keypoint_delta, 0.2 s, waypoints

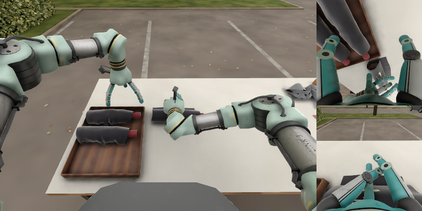R 68 482 545, 1 24 97, 87 48 -13, 33, tips 0 34 129, 13 13 155, -20 11 155. L -151 450 507, 0 100 0, -14 0 99, 142, tips 0 82 147, 71 -41 146, -72 -41 146. Base. Head 0 45. Camera 1396, 0 71 70, 100 0 0

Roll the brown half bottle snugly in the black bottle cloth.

R501496488496491501503497501t500500500i500500500m498502501 L500500500t500500500i500500500m500499500 B500500500 E500500
